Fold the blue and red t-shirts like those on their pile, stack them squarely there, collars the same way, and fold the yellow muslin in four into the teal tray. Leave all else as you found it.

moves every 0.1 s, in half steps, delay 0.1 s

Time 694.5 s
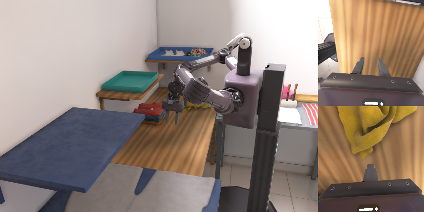C522 R551696722500600500585500448000e621608732 L518666588492600503405492530040e541594515

hold
hold
hold
hold
R501500502500496500534
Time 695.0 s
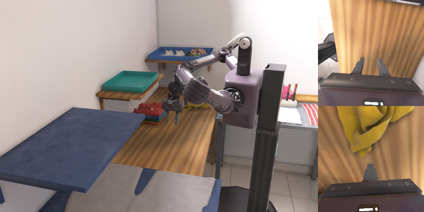C522 R551695721500600500585500448000e621606732 L518666588492600503405492530040e541594515

R501500502500490500500
R500500504500484500500
R502500508500480500500
R501502511499474498500
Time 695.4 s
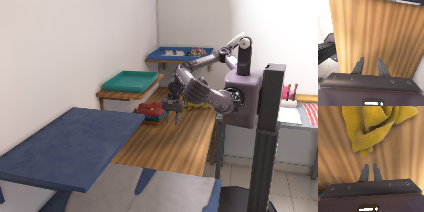C522 R551695722500600500590500456020e621606732 L518666588492600503405492530040e541594515

R501504511499472498500
R499506512502470499500
R501508511502470499500
R501508511499470498500
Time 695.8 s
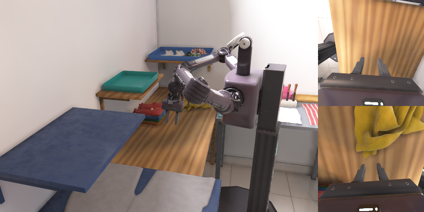C522 R550697724501600500597499476034e620606731 L518666588492600503405492530040e541594515

R501510511499470498500
R501512511500470500500e488496495
R501512511500470500500
R501512511500474500500
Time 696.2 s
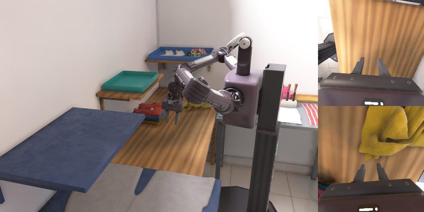C522 R550699727503600500600497499034e619605731 L518666588492600503405492530040e541594515

R501518511500478500500
R501524511500480500500
R501528511499482498500
R502526508500490500500
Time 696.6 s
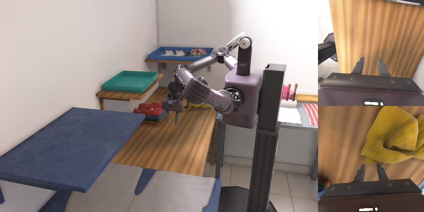C522 R550704729503600500599497516034e617606731 L518666588492600503405492530040e541594515

R503522505500496500500
R505516504e495516503
R504510503e498520505
hold
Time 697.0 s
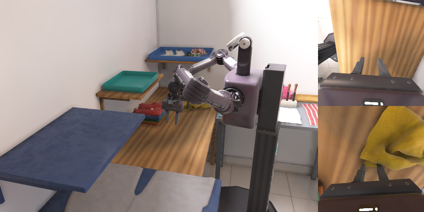C522 R550709731504600500598496520034e616609731 L518666588492600503405492530040e541594515

R503500501
hold
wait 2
R502500499
R502502499
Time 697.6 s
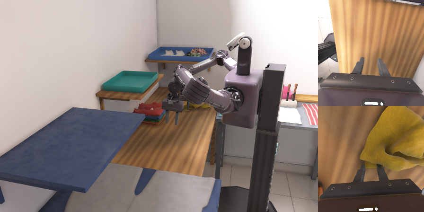C522 R551709731504600500598497520034e617610732 L518666588492600503405492530040e541594515

R502502499
R502502499
hold
R502502499
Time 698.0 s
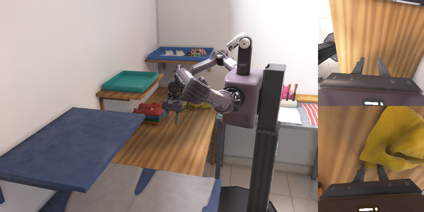C522 R551710731504600500598496520034e616611732 L518666588492600503405492530040e541594515

hold
R502502499
hold
R502502499
hold
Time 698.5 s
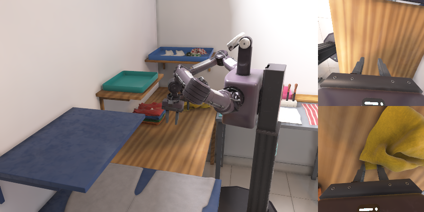C522 R551710731503600500598497520034e616611732 L518666588492600503405492530040e541594515

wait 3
R502504499500500500496
R499504498
R499502498500500500493
R499502498
R499504498500500500497
R499504498
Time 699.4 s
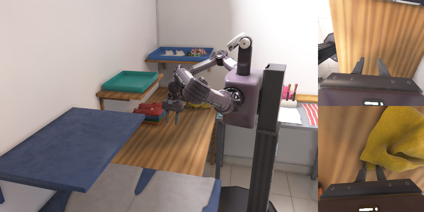C522 R550710731503600500598497519027e616611732 L518666588492600503405492530040e541594515

R499502498502500499497
R497502499
R497504499500500500497
hold
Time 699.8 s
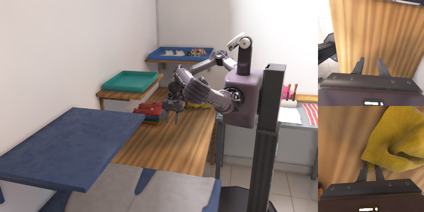C522 R549710731503600501598497519021e615611731 L518666588492600503405492530040e541594515

R500502500
hold
hold
R502504499
hold
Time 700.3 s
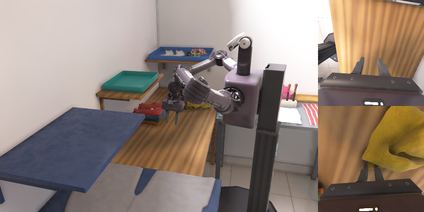C522 R549710731503600501598497519018e615611731 L518666588492600503405492530040e541594515

hold
R502500499500500500508
R504498500498500501500
R504496500499500503500
R507494501500500504516
R512494501
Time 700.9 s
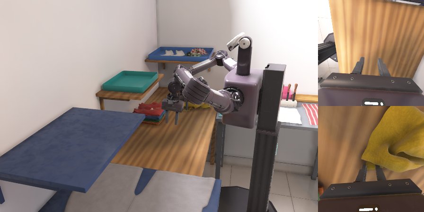C522 R549710731502600500598498520033e616611732 L517666588492600503405492530040e541594515

R514496501499500503500
R510500502
R507502501
R505502502
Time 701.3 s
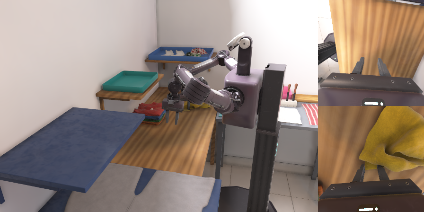C522 R551710731500600500598500520036e620611733 L518666588492600503405492530040e541594515

R504504500
hold
R502500499
hold
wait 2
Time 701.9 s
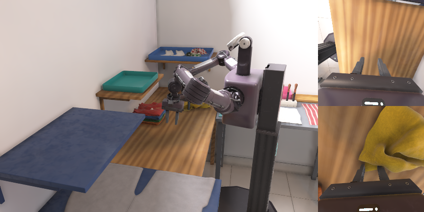C522 R551710731500600500598500520036e620611733 L518666588492600503405492530040e541594515

R502502499
R502504499
hold
hold
hold
hold
R502504499
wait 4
R502506499498500501496
hold
R502504499
hold
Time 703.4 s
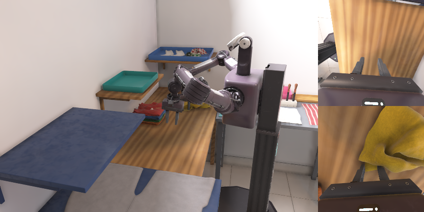C522 R551710731501600500598499519033e619612733 L518666588492600503405492530040e541594515

R502504499501500502497
hold
hold
hold
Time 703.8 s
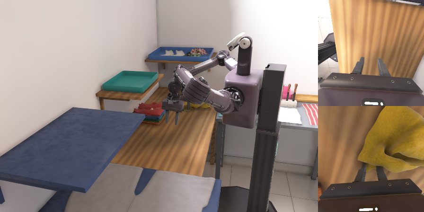C522 R551710731500600501598499519030e619612733 L518666588492600503405492530040e541594515

R502504499498498501497
R502506499
hold
hold
R502506499500500500496
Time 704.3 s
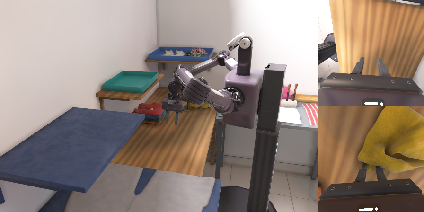C522 R551710731500600500598500520027e619612733 L518666588492600503405492530040e541594515

hold
hold
hold
R502506499498500501497
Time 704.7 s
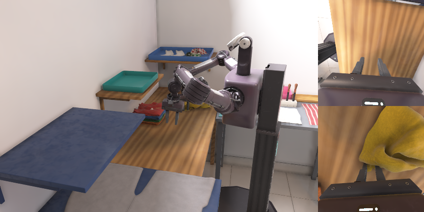C522 R551710731501600500598499520023e619612733 L518666588492600503405492530040e541594515

hold
hold
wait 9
R502506499501500502497
R502504499
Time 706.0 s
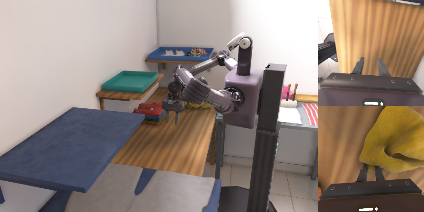C522 R551710731501600500598499520021e619612733 L518666588492600503405492530040e541594515

hold
hold
hold
R502506499
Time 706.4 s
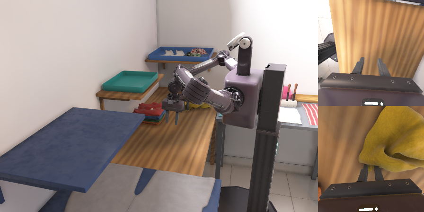C522 R551710731500600500598500520018e619612733 L518666588492600503405492530040e541594515

R502506499498500501497
R502504499
hold
hold
R502506499500500500497
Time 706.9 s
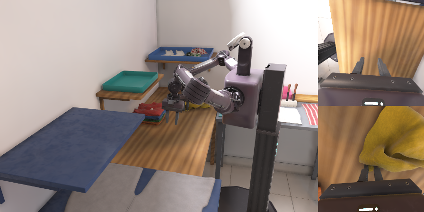C522 R551710731500600500598500520015e620612733 L518666588492600503405492530040e541594515

hold
hold
R502504499
R502504499498500501494
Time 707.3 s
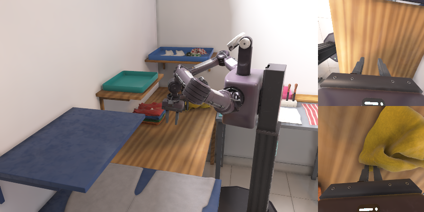C522 R551710731501600500598499520013e619612733 L518666588492600503405492530040e541594515

R502504499498500501494
R504506500500500500500
hold
hold
R503506501500500500490
